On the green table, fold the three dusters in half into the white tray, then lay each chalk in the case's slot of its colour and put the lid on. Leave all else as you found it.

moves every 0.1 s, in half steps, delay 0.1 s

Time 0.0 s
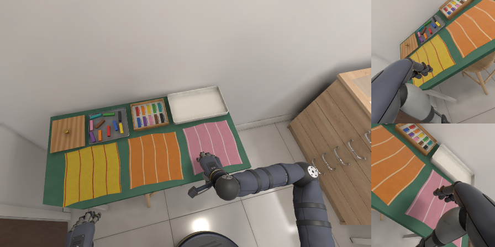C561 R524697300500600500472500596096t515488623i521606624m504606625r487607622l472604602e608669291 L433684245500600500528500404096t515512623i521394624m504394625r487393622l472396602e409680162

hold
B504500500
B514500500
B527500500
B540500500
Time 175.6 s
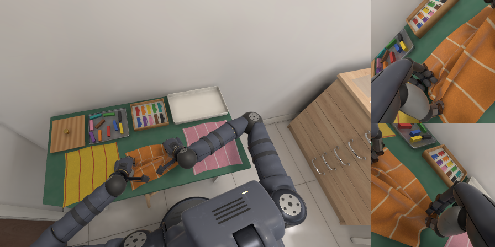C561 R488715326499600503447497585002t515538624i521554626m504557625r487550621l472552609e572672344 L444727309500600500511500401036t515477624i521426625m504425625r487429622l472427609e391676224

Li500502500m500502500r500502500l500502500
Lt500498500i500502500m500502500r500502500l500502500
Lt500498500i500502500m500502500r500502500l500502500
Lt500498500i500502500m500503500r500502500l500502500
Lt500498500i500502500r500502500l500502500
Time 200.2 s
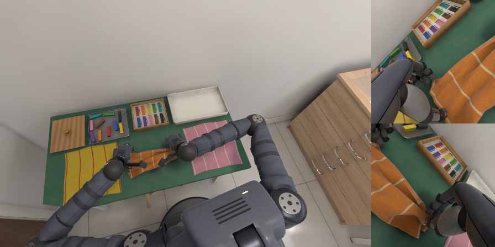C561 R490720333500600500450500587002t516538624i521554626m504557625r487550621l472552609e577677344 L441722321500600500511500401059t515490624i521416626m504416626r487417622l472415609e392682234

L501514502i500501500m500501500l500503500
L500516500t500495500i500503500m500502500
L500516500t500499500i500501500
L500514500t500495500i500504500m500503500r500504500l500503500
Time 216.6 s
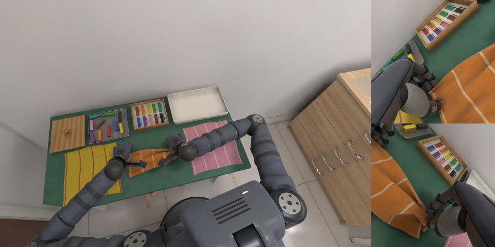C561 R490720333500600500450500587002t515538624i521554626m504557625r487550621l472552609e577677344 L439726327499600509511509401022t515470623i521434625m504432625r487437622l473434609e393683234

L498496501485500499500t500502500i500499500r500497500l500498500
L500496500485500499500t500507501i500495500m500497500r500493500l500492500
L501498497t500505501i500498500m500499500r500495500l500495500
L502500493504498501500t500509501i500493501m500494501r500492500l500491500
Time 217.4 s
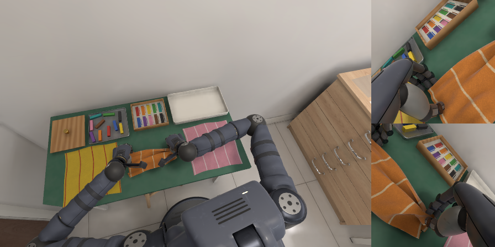C561 R490720333500600500450500587002t515538624i521554626m504557625r487550621l472552609e577677344 L439726325499600509513509401037t515479624i521427625m504427625r487426622l472424610e393683233

L501504497t500500501i500501500m500501500r500501500l500501500
L500506500504500501500t500500501
L501506502i500501500m500501500l500499500
L499508503502500499500t501497499i500501500r500506500l500505500
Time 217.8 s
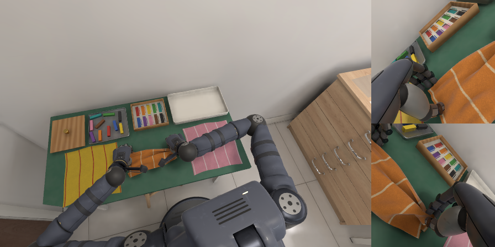C561 R490720333500600500450500587002t515538624i521554626m504557625r487550621l472552609e577677344 L439725325498599516512516402037t514479625i521427625m504427625r487426622l472424610e392682230

L498508505502500499500t501493499i500503500m500501500l500506500
L498508505503500501500t501497499i500500501m500500501
L498508507504500501500t501493499i500501500m500501500
L498508507506502500500t501499500i500504500m500504500
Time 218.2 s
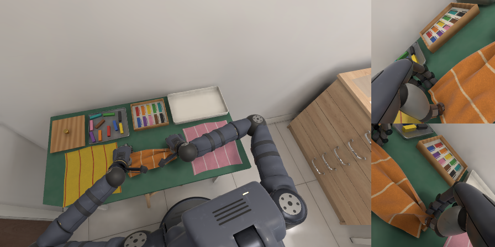C561 R490720333500600500450500587002t515538624i521554626m504557625r487550621l472552609e577677344 L439725325498599517512517402038t514480624i521428626m504427626r487432622l472430610e392682229

L498508507t501499500i500506500m500506500r500501500l500501500
L496508508505500502500i500505500m500505500r500502500l500503500
L496510508507500502500t501496500i500501500m500500499r500504500l500505500
L496510508508500499500t501490499i500502499m500500499r500504500
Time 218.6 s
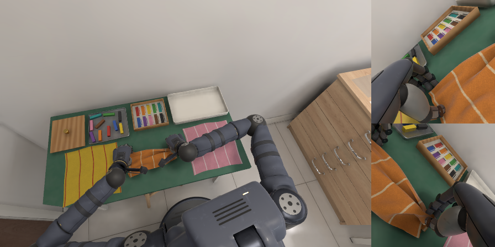C561 R490720333500600500450500587002t515538624i521554626m504557625r487550621l472552609e577677344 L439725326497598520511520403036t514484624i521434626m504433625r487433622l472432610e392682229

L496512508508500499500
L496512508507500502500
hold
hold
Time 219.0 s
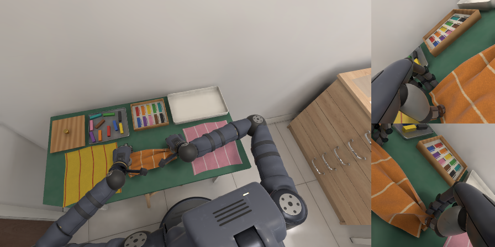C561 R490720333500600500450500587002t515538624i521554626m504557625r487550621l472552609e577677344 L439725326497597524511524404035t514484624i521435625m504432625r487437622l472435610e392682228

L496514508502500499500
L496514508497500499500t502483498i500504499m500502500
L496514508493500498500t503474495i500509498m500505499
L499512509494500500500t503469491i499512496m500506498r500501500
L499504504496500499500t502478492i499511497m500507498r500503500l500503500
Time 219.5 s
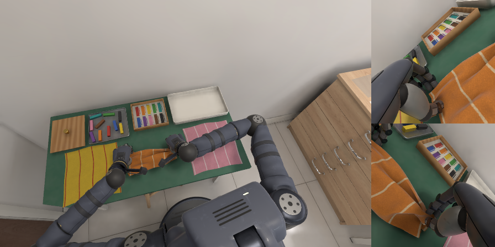C561 R490720333500600500450500587002t515538624i521554626m504557625r487550621l472552609e577677344 L439726326498598521511521403018t515470623i521439624m504434624r487437622l472435610e392682229

L500498500496500499500t502487495i500509498m500506499r500505500l500505500
L500496500m500505500
L501498502496500499500t502488496i500511497m500505500r500504500l500504500
L501498502t502486495i499512496m500505499r500504500l500504500
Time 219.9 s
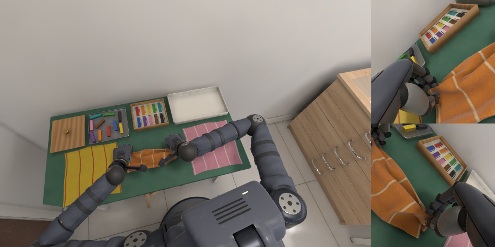C561 R490720333500600500450500587002t515538624i521554626m504557625r487550621l472552609e577677344 L439726327498598517511518402001t516458620i521443624m504442623r487441622l472439610e393683230

L501496502496502499500t502485494i499513495m500505499r500504500l500504500
L499496503496500499500t502484494i499514495m500505499r500504500l501504500
L499498503496500499500t502484493
L500498500496500499500i498515495m501504499r500502500l500502500
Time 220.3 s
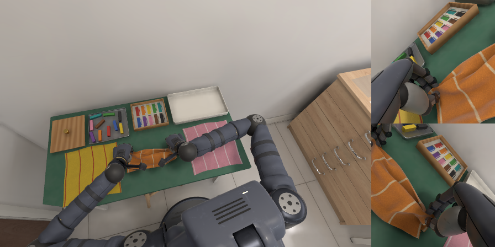C561 R490720333500600500450500587002t515538624i521554626m504557625r487550621l472552609e577677344 L439726327499599514510514402000t517458621i522443625m504445623r487446622l472444610e393683232

L500498500t501483492i498516494m501505498r500502499l500502499
Lt501484493
Lt501485494i500515495m500504499r500502500l500502500
Lt501487495i500513495m500503499
Lt501490496i499512496m500503499r500502500
R499496503 L500494500498500501500t500492498i498510497m500502500l500501500
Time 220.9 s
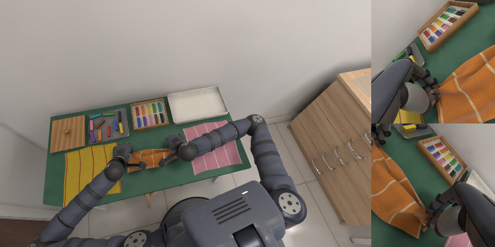C561 R490720333500600500450500587002t515538624i521554626m504557625r487550621l472552609e577677344 L439725327499599512511512401000t516458622i522444626m504447624r487449622l472448609e393683233

R498490505 L500486500496500501500t500494499i499509498
R498486507 L500478500496500499500t500496499i500508498m500501500r500501500l500501500
R498484507 L500476500493500498500t500497500i500507498r500502500l500502500
R498480507 L500474500494500500500t499498500
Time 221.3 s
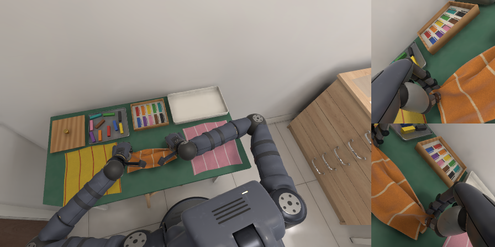C561 R490719334500600500450500587002t515538624i521554626m504557625r487550621l472552609e577676344 L439723327499600510511510401000t516460623i521445626m504447625r487451621l472449609e393683234

R496478508 L501472502496500499500t499499500i499505498m500501500
R497472510 L501468502496502499500
R497466510 L500462500496502499500t500499500i500504499
R497460510 L500456500496502499500t500499500i500503499
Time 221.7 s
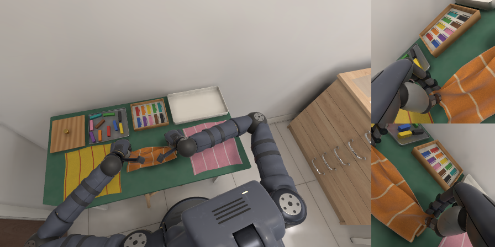C561 R489714336500600500450500587002t515538624i521554626m504557625r487550621l472552609e577673345 L439716327500600506510506401000t515462624i521446626m504447625r487453622l472450609e392682237

R499456509 L499452503496502499500
R500454513500502500500 L499448504494500500500t500499500
R501452515 L502448506494500500500
R503452516500502500500 L505450509496502499500
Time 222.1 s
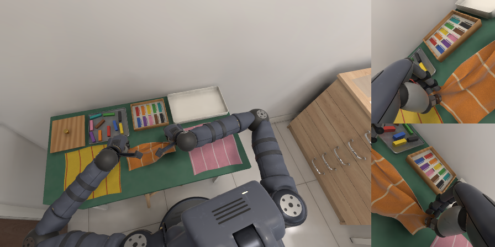C561 R489704338500600500451500587002t515538624i521554626m504557625r487550621l472552609e576667345 L439706327500600502509502400001t515463624i521447626m504447625r487453622l472450609e392680241

R506454517 L508452510
R510458518500502500500 L511456513498502501500
R512462517 L513460514e504488537
R512468515 L513468514i500502500
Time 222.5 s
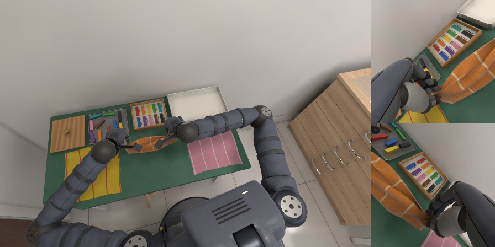C561 R490694342500600500452500588002t515538624i521554626m504557625r487550621l472552609e578661346 L440695330500600500508500400001t515463625i521447626m504447625r487453622l472450609e393678249

R508474512500502500500 L510474511500502500500t500499500
R507480508 L505482509
R505486507 L505488507i500503499
L503494503t500498499
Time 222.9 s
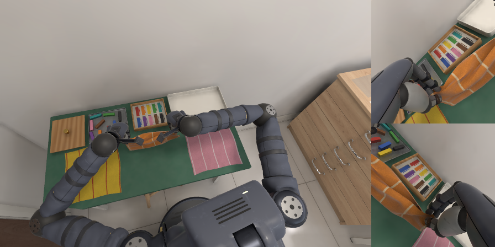C561 R492688344500600500453500588002t515538624i521554626m504557625r487550621l472552609e580658346 L443689332500600499507499400001t515464625i521448626m504448625r487453622l472450609e394676255

Lm500501500
hold
hold
hold
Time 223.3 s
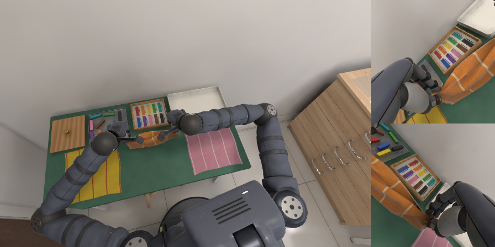C561 R492687345500600500453500588002t515538624i521554626m504557625r487550621l472552609e580658345 L443689333500600499507499400001t515464625i522448626m504448625r487453622l472450609e395676256

hold
hold
hold
hold
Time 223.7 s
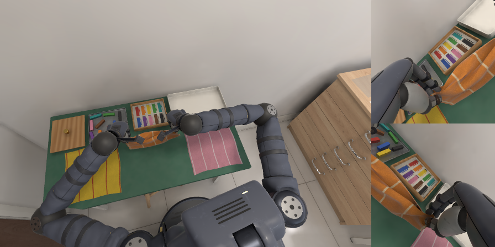C561 R492687345500600500453500588002t515538624i521554626m504557625r487550621l472552609e580658345 L443689333500600499507499400001t515464625i522448626m504448625r487453622l472450609e395676256

R506500504 L506500504
R513500508 L511500509
R519500512 L519498512
R523498517 L525498517
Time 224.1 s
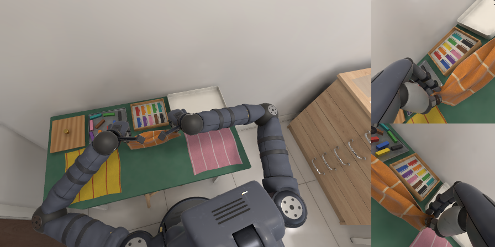C561 R494687346500600500453500588002t515538624i521554626m504557625r487550621l472552609e582658345 L444689334500600499507499400001t515464625i522448626m504448625r487453622l472450609e395676258

R529498522 L529500522
R534500526 L534500526502502499500
R542500530500502500500e541516496 L542500530
R548500534e549514494 L546498535
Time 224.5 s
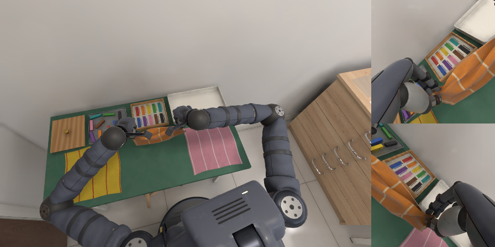C561 R500687351500600500453500588002t515538624i521554626m504557625r487550621l472552609e589658345 L451689338500600500506500400001t515464625i522448626m504448625r487453622l472450609e399677266

R552500539 L554500539500502500500
R557500542 L557500544
R560500545 L560500545501502502500
R561500547500502500500 L563498546
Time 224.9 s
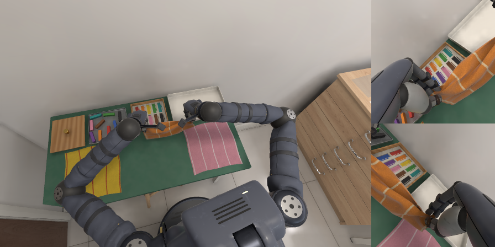C561 R511687359500600500454500589002t515538624i521554626m504557625r487550621l472552609e601661343 L462689347501600500505500400001t515464625i522448626m504448625r487453622l472450609e406678279

R561500547 L563498546500502500500
R561500547 L561500547
R561500547 L561500547502502499500
R561500547 L561502547
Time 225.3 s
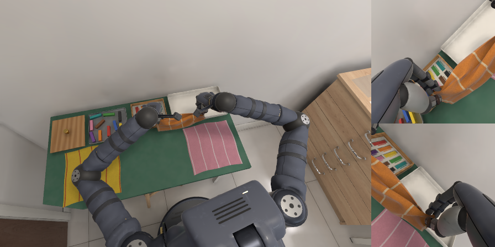C561 R525687369500600500454500589002t515538624i521554626m504557625r487550621l472552609e613662339 L476688357500600499504499400001t515464625i522448626m504448625r487453622l472450609e417677292

R559500547 L559502547
R554500547 L554502547500502500500
R550502540 L551500542e545486531
R546502535 L544500535e541486526
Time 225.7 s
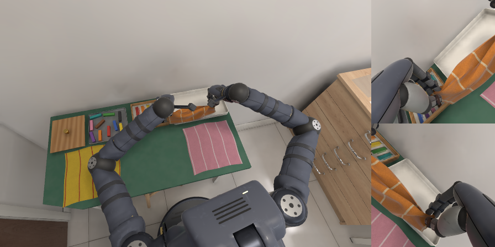C561 R538687380500600500454500589002t515538624i521554626m504557625r487550621l472552609e623663334 L489689368500600499502499400001t515464625i522448626m504448625r487453622l472450609e430675301

R538500531 L538500531e537490521
R533500527 L534500526
R527500522 L527500522502502499500
R524500519 L521500518
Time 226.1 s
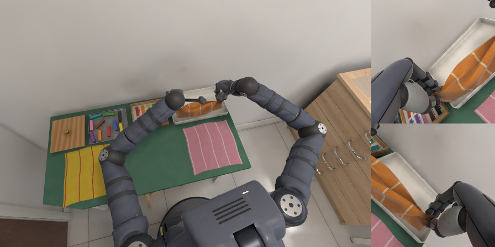C561 R547688387500600500454500589002t515538624i521554626m504557625r487550621l472552609e627664331 L498689375500600499502499400001t515464625i522448626m504448625r487453622l472450609e438672307

R517500513 L517500513
R511500509 L511500509
L506500504
hold
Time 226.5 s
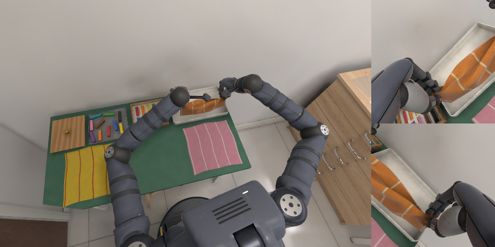C561 R551688390500600500454500589002t515538624i521554626m504557625r487550621l472552609e629664330 L502689379500600500501500400001t515464625i522448626m504448625r487453622l472450609e443672308

hold
hold
hold
hold
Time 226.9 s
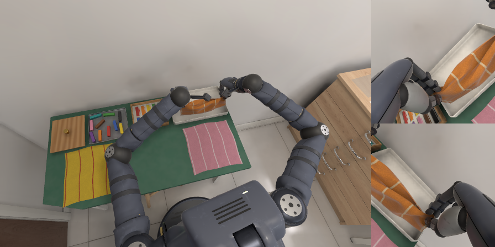C561 R551688390500600500454500589002t515538624i521554626m504557625r487550621l472552609e629664330 L502689379500600500501500400001t515464625i522448626m504448625r487453622l472450609e443672308

R500506500 L500506500
R500514500 L499514498
R500522500 L499522498
R501528497 L499528498
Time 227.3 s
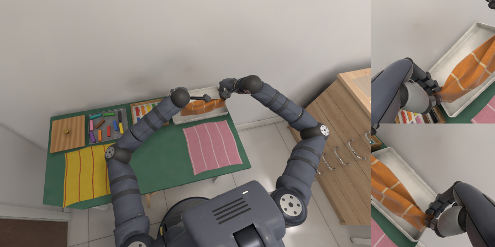C561 R551690390500600500454500589002t515538624i521554626m504557625r487550621l472552609e629665330 L502691379500600500501500400001t515464625i522448626m504448625r487453622l472450609e442673308

R501532497 L502532499
R500534500 L502536499
R498534505 L499534504
R497532510 L497530510
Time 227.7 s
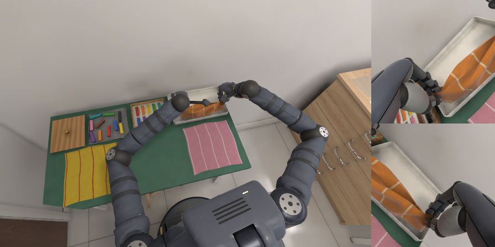C561 R551697390500600500454500589002t515538624i521554626m504557625r487550621l472552609e630667329 L502699379500600500501500400001t515464625i522448626m504448625r487453622l472450609e442677307

R496528514 L496526514
R496524518 L495524517
R495524523 L495522521
R494524525 L493522523
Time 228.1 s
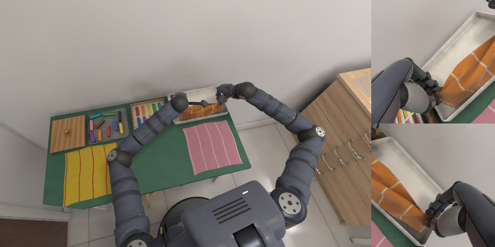C561 R550703394500600500454500589002t515538624i521554626m504557625r487550621l472552609e629670330 L501705382500600500501500400001t515464625i522448626m504448625r487453622l472450609e442680307

R492522526 L494522525
R492522526 L492522526
R492522526 L492520526
R492522526 L494520525
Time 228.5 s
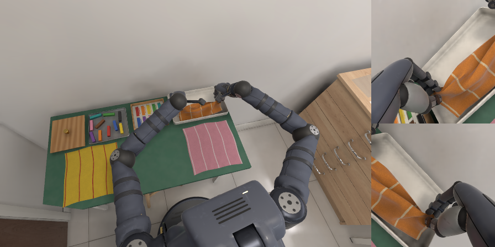C561 R549709400500600500454500589002t515538624i521554626m504557625r487550621l472552609e625672332 L499709388500600499501499400001t515464625i522448626m504448625r487453622l472450609e444681307

R495522527 L494522525
R495522527 L494522525
R493522528 L494520525
R492522526 L494520525
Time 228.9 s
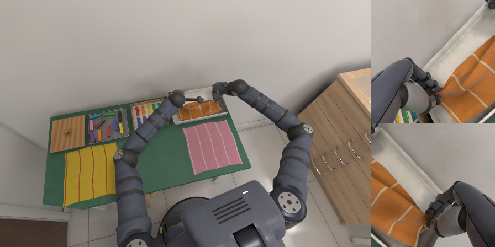C561 R547714406500600500454500589002t515538624i521554626m504557625r487550621l472552609e621674334 L498714394500600500501500400001t515464625i522448626m504448625r487453622l472450609e447682308

R494524525 L492522526
R492522526 L494522525
R493520523 L495518523
R495518521 L494516519
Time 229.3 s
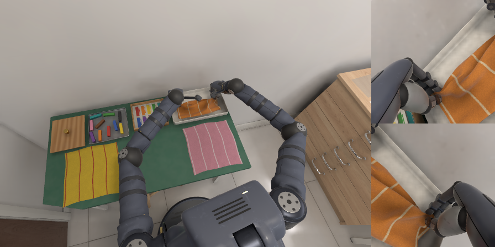C561 R546719412500600500454501589002t515538624i521554626m504557625r487550621l472552609e617676336 L497719399500600499501499400001t515464625i522448626m504448625r487453622l472450609e451683309

R497514516 L494512515
R497508510 L497508510
R498502505 L499504504
hold
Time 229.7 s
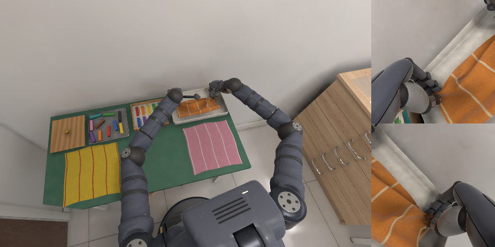C561 R545722415500600500454500589002t515538624i521554626m504557625r487550621l472552609e613677337 L496722402500600500501500400001t515464625i522448626m504448625r487453622l472450609e454683310

hold
hold
R502494495 L501494496e492492501
R503488490 L501488491
R503482484 L503482484
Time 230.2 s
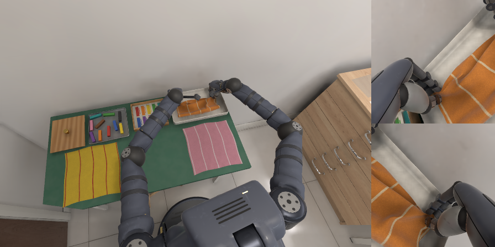C561 R545721415500600500454500589002t515538624i521554626m504557625r487550621l472552609e614677337 L496721402500600500501500400001t515464625i522448626m504448625r487453622l472450609e453682310

R505476479 L504476480
R506470475 L507470477
R507466470 L507466472
R509460465 L508462468
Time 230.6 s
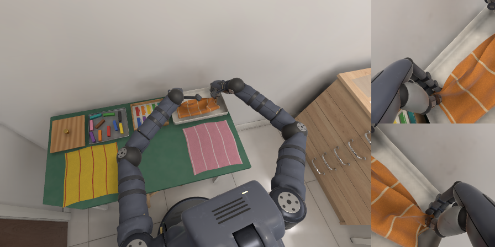C561 R546716411500600500455500589002t515538624i521554626m504557625r487550621l472552609e617675336 L497716398500600500501500400001t515464625i522448626m504448625r487453622l472450609e450681309

R510454461 L508456463
R509452459 L510454461
R511452458 L511454458
R511452458 L509454459
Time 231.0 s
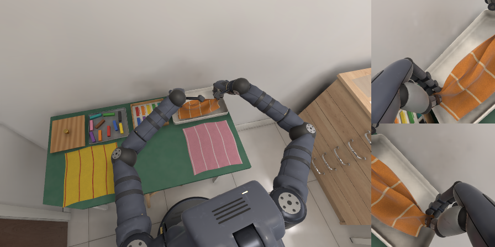C561 R548707402500600500454500589002t515538624i521554626m504557625r487550621l472552609e623672333 L499707390500600500501500400001t515464625i522448626m504448625r487453622l472450609e446679308

R510452456 L510452461
R509454459 L510454461
R509458459 L509460459e489480500
R511466458 L511468458e489484498
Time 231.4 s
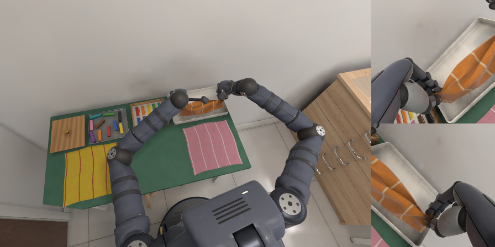C561 R550696393500600500454500589002t515538624i521554626m504557625r487550621l472552609e628668330 L501697381500600500501500400001t515464625i522448626m504448625r487453622l472450609e443676308

R512476456 L510476456e490492497
R510488456 L512488456e490502495
R511496458 L511496458e492502496
R509498465 L509500465e488492496
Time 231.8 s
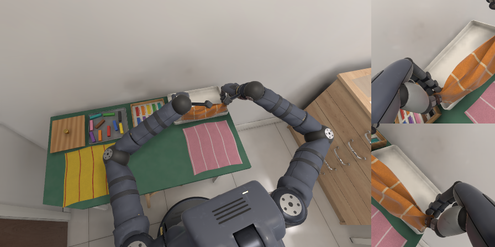C561 R553691383500600500454500589002t515538624i521554626m504557625r487550621l472552609e633665327 L504691371500600500501500400001t515464625i522448626m504448625r487453622l472450609e440674307

R507500470 L507500470e486482496
R505500477 L505500477e489484498
R503500484 L503498484
R502500493
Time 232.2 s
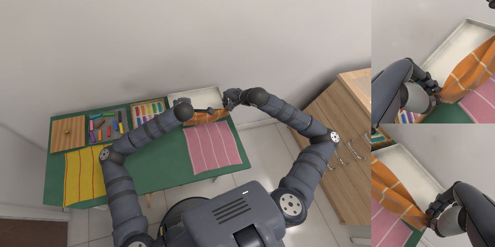C561 R554690376500600500454500589002t515538624i521554626m504557625r487550621l472552609e637665324 L505691365500600500501500400001t515464625i522448626m504448625r487453622l472450609e437672306

R501500497 L501500497
hold
hold
hold
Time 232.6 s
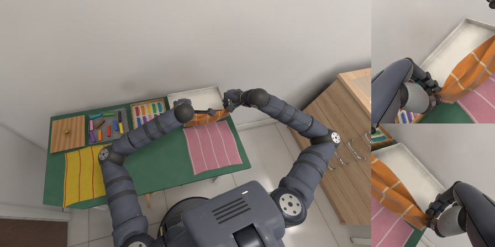C561 R555690376500600500454500589002t515538624i521554626m504557625r487550621l472552609e637665323 L506691364500600500501500400001t515464625i522448626m504448625r487453622l472450609e437672306

hold
hold
hold
hold
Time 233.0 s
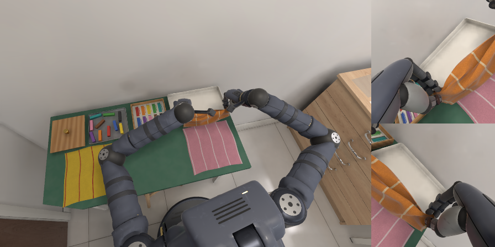C561 R555690376500600500454500589002t515538624i521554626m504557625r487550621l472552609e637665323 L506691364500600500501500400001t515464625i522448626m504448625r487453622l472450609e437672306

hold
R499506503 L501506502
R498514505 L499514504
R498522507 L498522507
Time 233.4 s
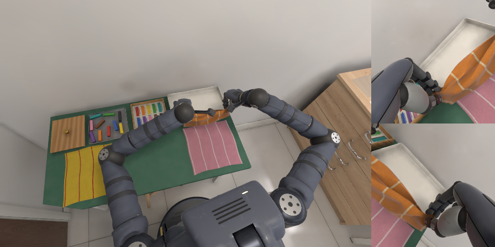C561 R555691376500600500454500589002t515538624i521554626m504557625r487550621l472552609e637665323 L506692364500600500501500400001t515464625i522448626m504448625r487453622l472450609e437672306

R499526509 L497526510
R498528511 L496528512
R496530514 L494530515
R495528521 L495528521
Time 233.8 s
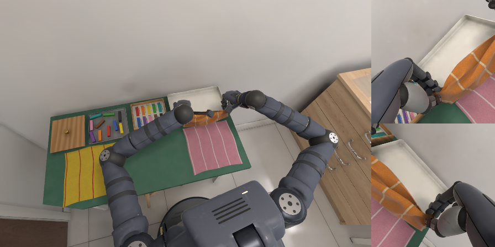C561 R554697378500600500454500589002t515538624i521554626m504557625r487550621l472552609e637667323 L505697366500600500501500400001t515464625i522448626m504448625r487453622l472450609e437675306

R493524528 L493522528
R490520533 L492518532
R491516535 L491516535
R492514537 L491516535
